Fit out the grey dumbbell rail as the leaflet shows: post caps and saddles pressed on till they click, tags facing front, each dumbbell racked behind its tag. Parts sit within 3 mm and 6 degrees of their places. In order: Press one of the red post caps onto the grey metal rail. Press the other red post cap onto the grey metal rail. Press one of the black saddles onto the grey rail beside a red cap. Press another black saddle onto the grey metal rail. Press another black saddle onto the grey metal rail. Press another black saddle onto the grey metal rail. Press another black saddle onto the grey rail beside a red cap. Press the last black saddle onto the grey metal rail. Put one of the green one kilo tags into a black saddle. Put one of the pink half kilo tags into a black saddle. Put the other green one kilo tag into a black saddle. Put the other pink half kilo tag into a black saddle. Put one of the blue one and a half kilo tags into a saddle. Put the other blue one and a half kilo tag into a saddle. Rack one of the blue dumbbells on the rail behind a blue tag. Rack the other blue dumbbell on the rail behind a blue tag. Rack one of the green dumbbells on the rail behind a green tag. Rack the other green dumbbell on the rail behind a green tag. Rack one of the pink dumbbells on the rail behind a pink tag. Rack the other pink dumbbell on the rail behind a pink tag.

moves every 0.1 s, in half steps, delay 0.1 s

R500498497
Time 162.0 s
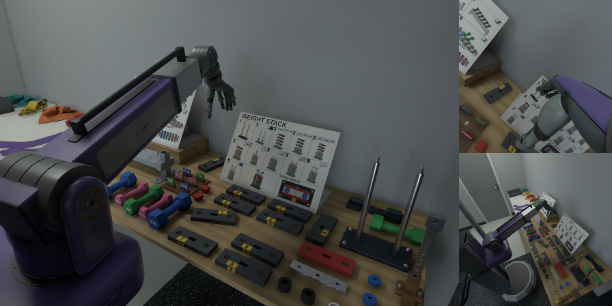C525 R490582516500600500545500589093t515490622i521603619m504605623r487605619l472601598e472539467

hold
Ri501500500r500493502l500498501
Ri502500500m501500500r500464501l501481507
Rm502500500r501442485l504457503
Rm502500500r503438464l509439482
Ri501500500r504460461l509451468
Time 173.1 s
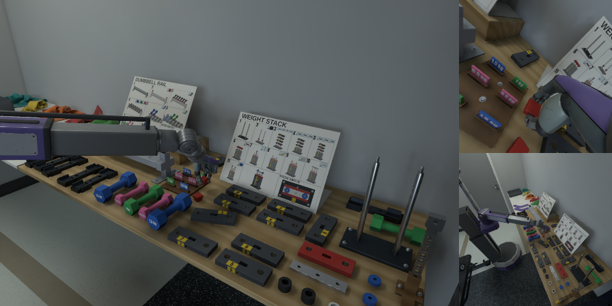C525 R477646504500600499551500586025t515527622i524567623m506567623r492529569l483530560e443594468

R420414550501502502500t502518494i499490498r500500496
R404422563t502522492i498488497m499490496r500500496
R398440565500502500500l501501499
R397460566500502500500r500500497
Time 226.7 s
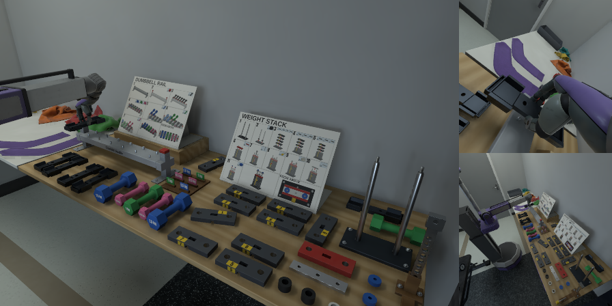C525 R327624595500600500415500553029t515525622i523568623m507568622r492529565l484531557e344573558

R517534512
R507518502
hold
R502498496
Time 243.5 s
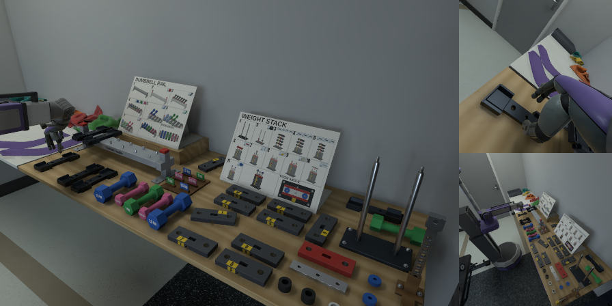C525 R306644556501600500416500554049t515516622i523579623m507579623r492531578l482532570e325590520

R502518499
hold
hold
hold
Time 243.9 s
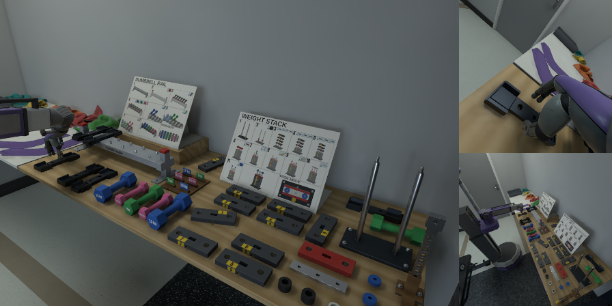C525 R305650555500600500415500553049t515516622i523579623m507579623r492531578l482532570e324594520

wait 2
R502504499
R500512500
R500520500
R502524499
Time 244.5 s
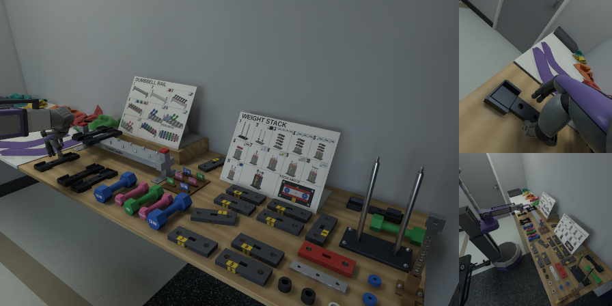C525 R305652555500600500415500553049t515516622i523579623m507579623r492531578l482532570e324595520

R502524499
R502518499
hold
hold
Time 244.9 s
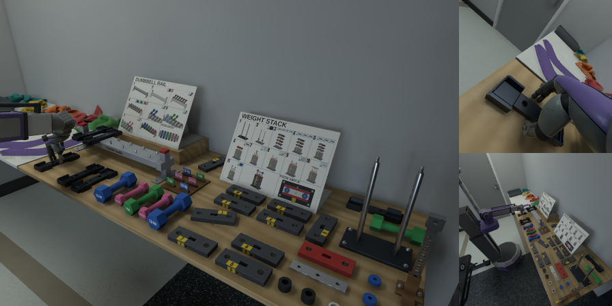C525 R305656556500600500416500553049t515516622i523579623m507579623r492531578l482532570e324600520

hold
R502500499t500503500i500496500m500496500
R502502499t500506500i500493500m500493500
Rt500509500i500490500m500490500
Rt500509500i500489500m500489500
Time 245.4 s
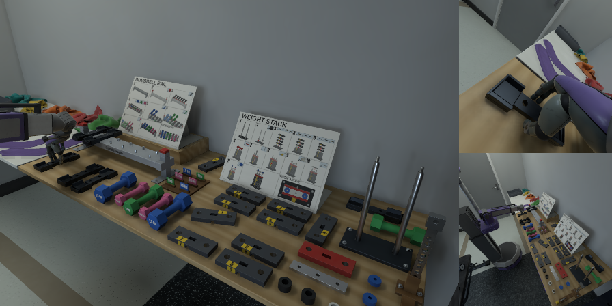C525 R305657556500600500415500553040t515519622i523575623m507574623r492531578l482532570e324600520

R500498497t500508500i500490500m500495500
Rt500498500i501500500m499499500
Rt501508498i499497499m499496498r500499498l501500499
Rt502518494i499493498m499491496r500499496l501499497
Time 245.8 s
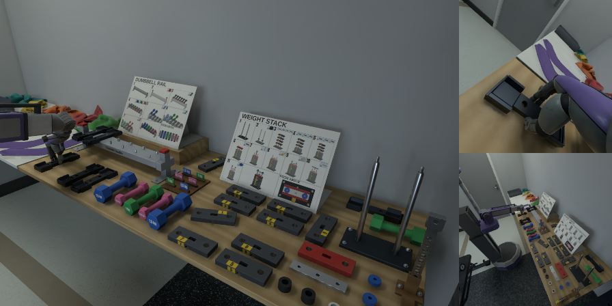C525 R305657556500600500416500554032t515522622i524569623m506569623r492531578l482532570e324600520

Rt503524492i498489498m500488496l502499496
Rm500489496r500499496l502499496
Rt502523492i499487497m500487496r500499496l502500496
R502492499r500499496l501499496
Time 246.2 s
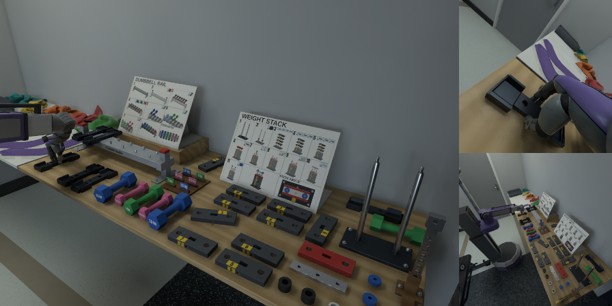C525 R305657555500600500415500553029t515525621i523568623m507568623r492530574l483531566e324600520

R502484499r500499496l501499496
R500466497t502524492r500499496l501499496
R500446497r500499496
R500426500r500499496
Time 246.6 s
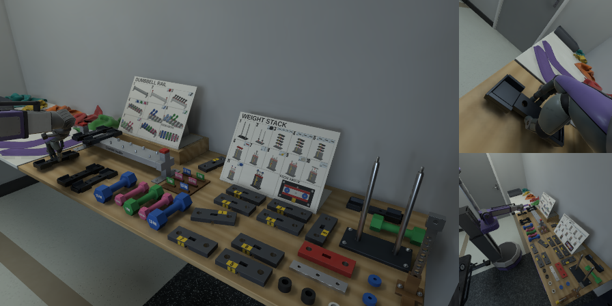C525 R305652555500600500415500553029t515524622i524568623m507568623r492529570l484530560e324598520

R500412500r500499496l500501499
R502410499500502500500
R505412496500504500500
R512428498500510500500r499500497l500501499
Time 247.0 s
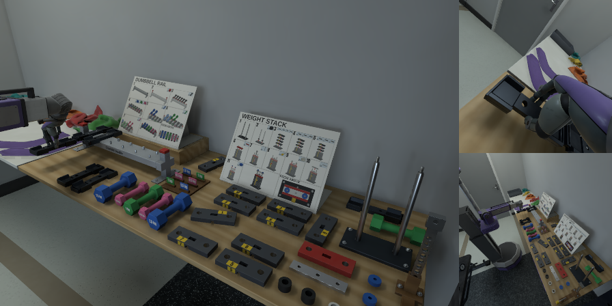C525 R305635556501600500416501554029t515524622i524568623m507568623r493528566l483530558e324584519

R518446500501520502500
R530470502501534502500
R542486501500546500500
R552494504500556500500t503524492r500501498
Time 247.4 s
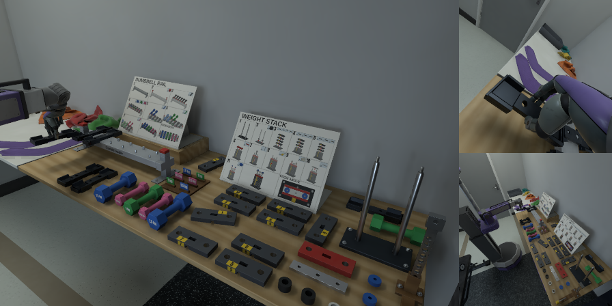C525 R309626556500600500427500568029t515524622i524568623m507568623r492528565l483531557e325575516

R558498504500564500500
R559498503500568500500
R561498502502568499500
R561498505502568499500
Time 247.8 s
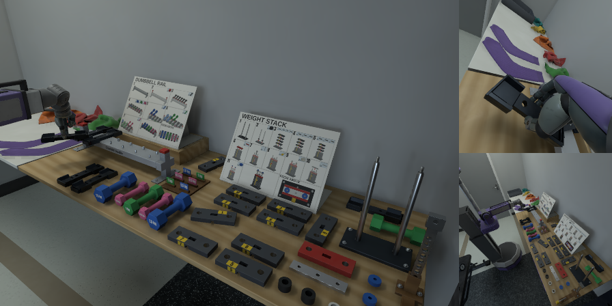C525 R321626557500600499463500593029t515524622i524568623m507568623r492529564l483531557e327575510

R561498505502568499500
R559498503502568499500
R559498503500568497500
R561498505500568497500
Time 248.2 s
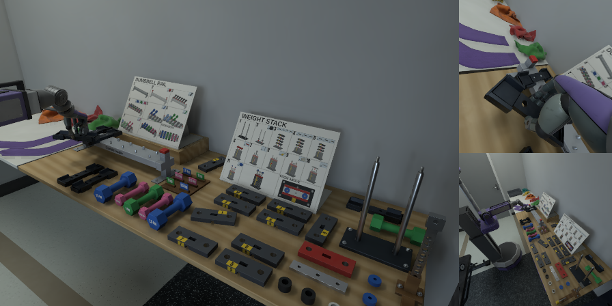C525 R333626558499600500510500599029t515524622i524568623m507568623r492529564l483531557e327575506

R561498505500568497500
R561498505500568497500
R561498505499568498500
R561500505499568498500
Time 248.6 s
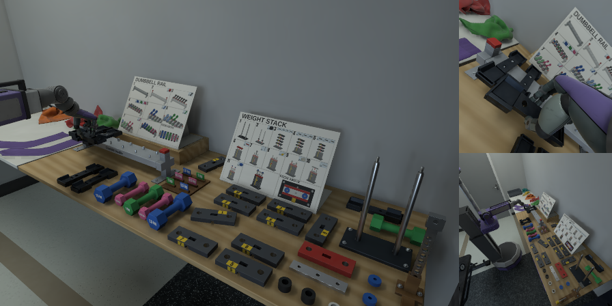C525 R345626559499600500555500584029t515524622i524568623m507568623r492529564l483531557e326574509

R561500505500568497500
R561498505500570497500
R561498505499568498500
R561498505499568498500
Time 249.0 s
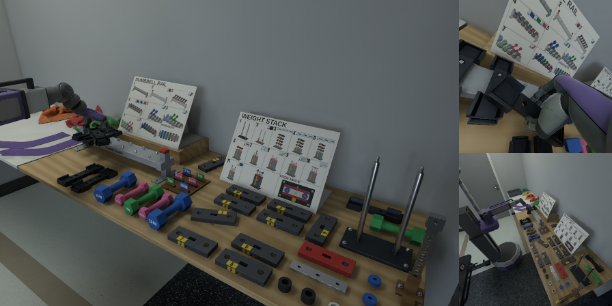C525 R357626561499600501587500549029t515524622i524568623m507568623r492529564l483531557e328575518

R561498505499568498500
R559500506499568498500
R561502505499568498500
R561506505499568498500
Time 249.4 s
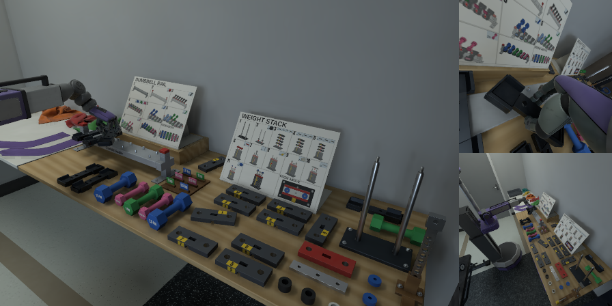C525 R369626562500600501600500504029t515524622i524568623m507568623r492529564l483531557e333574531

R559510503499566498500
R552514504499560498500
R544518503500550500500
R533516502500536500500
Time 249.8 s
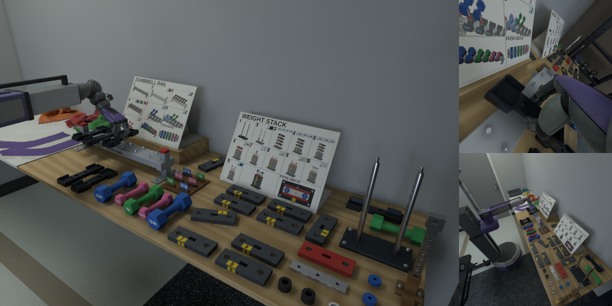C525 R381628563500600501592500460029t515524622i524568623m507568623r492529564l483531557e344576545

R521510501498524501500
R512504498500514500500
R506500498
R502498496500500500500
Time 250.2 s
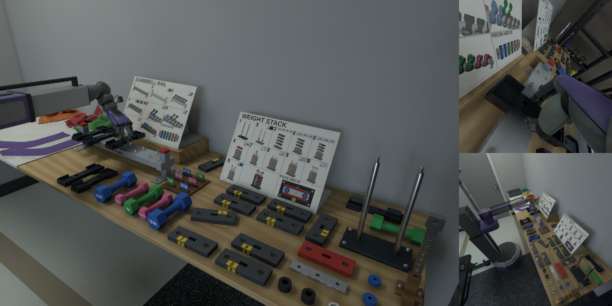C525 R384631563500600501584500446029t515524622i524568623m507568623r492529564l483531557e350579551

hold
hold
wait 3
R502506499498500501500
R503512497496502501500
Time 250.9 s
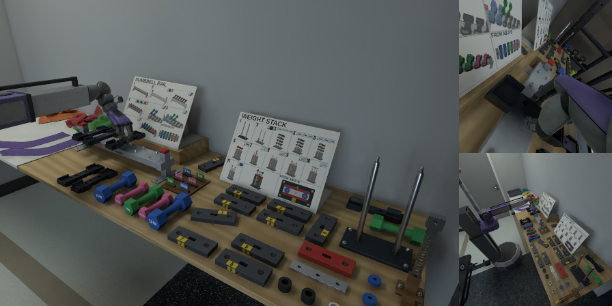C525 R385631563500600500585500447029t515524622i524568623m507568623r492529564l483531557e350579551

R503512495
R503508495
R500506497
R497506500
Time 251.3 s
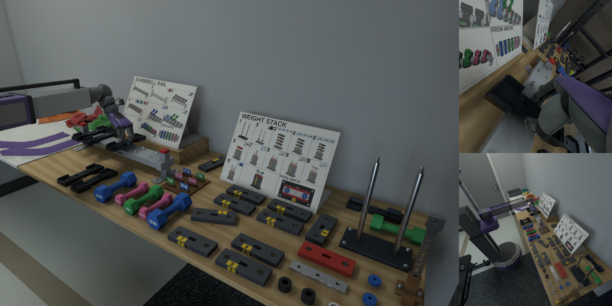C525 R385634563500600498584499446029t515524622i524568623m507568623r492529564l483531557e351581552

R497508500
R500514497500502500500
R500518497
R502520499
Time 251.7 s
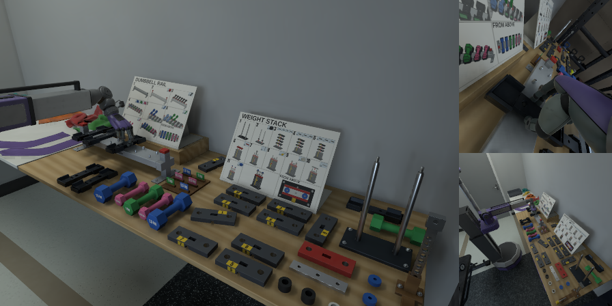C525 R385636563500600498584499445029t515524622i524568623m507568623r492529564l483531557e351584552

R502520499
R502524499
R502524499
R500520500
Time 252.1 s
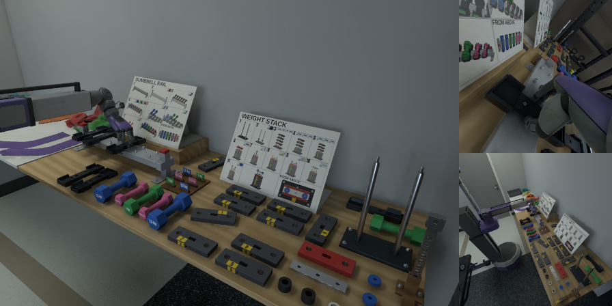C525 R385637563500600498584499445028t515524621i524567623m507567623r492529564l483531557e351585553

R500510500
R500500500
R502494499
R502490499
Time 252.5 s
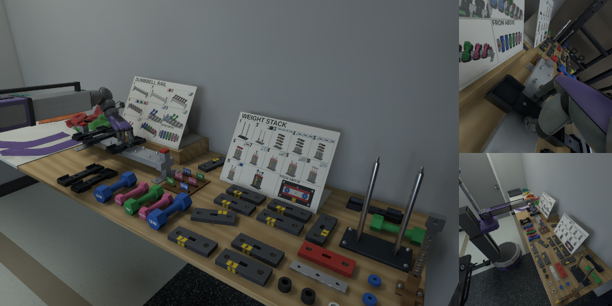C525 R385637563500600498584499445029t515524621i524567623m507568623r492529564l483531557e351585553

R500490500
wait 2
R502494499t502518495i498491498m499490496
R502498499t501506499i499497500m500497499r500500499
Rt500499500i500501500m500501500r500500499l500500499
Rr499500500l499500500
Ri501501500m500501500r499500500l500500501
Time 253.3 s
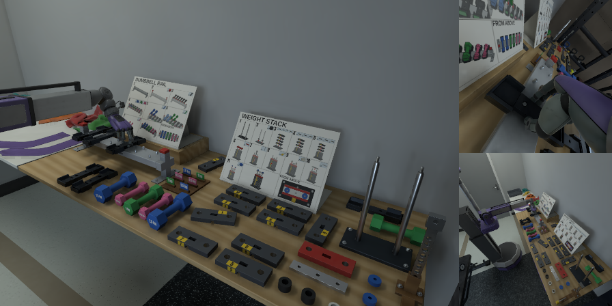C525 R385637563500600498584499445032t515523622i524569623m507569623r492529564l483531556e351584553

Rt500499500m500501500r500500501l500500501
Rt500497500i500503500m500503500r501500500
Rt501494500i500506500m500508500r500500503l500500502
R500492497t501493500i499508500m500509500r500501507l500500507
R499482496t500496500r499501505l500501510
R491468489i500504500m499503499r499502509l500501507
